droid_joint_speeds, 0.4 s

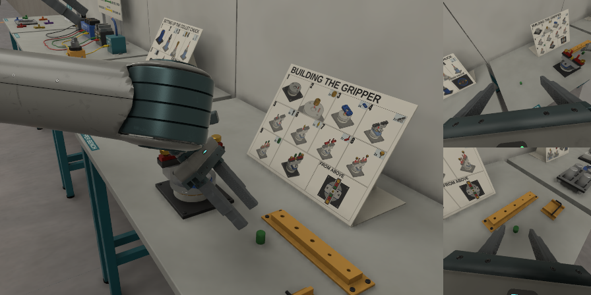R joints 88 45 -115 118 -139 97 132, 619 -366 870, 45 -54 -71, -77 -64 0, 66. L joints 53 71 -8 144 -94 93 40, 481 331 1195, 71 -24 -66, -36 -93 -4, 128. Torso joints 701. Base. Camera 229 -941 1353, 45 78 -43, 87 -50 0

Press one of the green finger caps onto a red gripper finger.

[-0.01, 0.00, 0.00, -0.02, -0.01, -0.01, -0.01, 0.48, 0.01, 0.00, 0.00, 0.00, 0.00, 0.00, 0.00, 0.00, 0.000, 0.000, 0.000, 0.000]
